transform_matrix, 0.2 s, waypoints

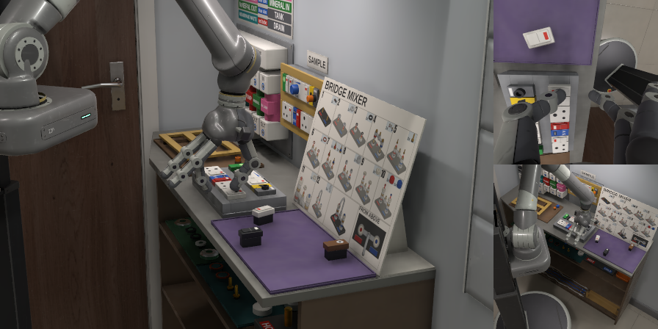R 420 226 74, -9 -8 -99, -75 -65 12, 41, tips 0 -30 172, 30 123 159, 0 34 178, -30 124 157. Base. Camera 1068 -1284 633, -35 89 -30, 93 36 0
matrix: 0.656 -0.749 -0.095 0.420 -0.755 -0.651 -0.079 0.226 -0.003 0.123 -0.992 0.074; gripper: 0.041; thumb: 0.000 -0.030 0.172; index: 0.030 0.123 0.159; middle: 0.000 0.034 0.178; ring: -0.030 0.124 0.157
base: 0.000 0.000 0.000

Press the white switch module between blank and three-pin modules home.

matrix: 0.655 -0.744 -0.135 0.414 -0.756 -0.645 -0.114 0.221 -0.002 0.177 -0.984 0.069; gripper: 0.064; thumb: 0.000 -0.051 0.178; index: 0.030 0.125 0.157; middle: 0.000 0.038 0.178; ring: -0.030 0.124 0.158
